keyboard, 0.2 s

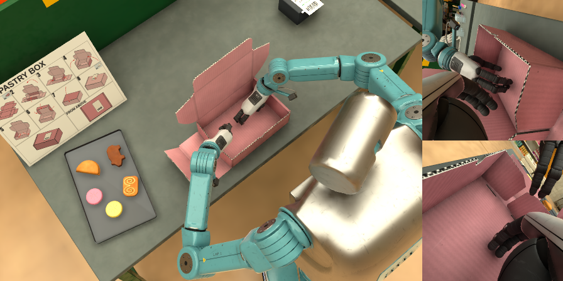R 41 1509 765, -10 99 11, -78 -1 -62, 60, tips 16 10 124, 21 85 125, 5 84 125. L -81 1432 641, -34 81 47, -77 5 -64, 62, tips 15 -8 124, 21 -85 125, 4 -87 125. Base. Camera 1527, -6 91 40, 100 6 0

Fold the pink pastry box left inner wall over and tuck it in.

R> x1 index 0 -1 0 L> a11 r20 s13 e3 l7 x17 thumb 0 -3 0 index 0 3 0 middle 0 3 0
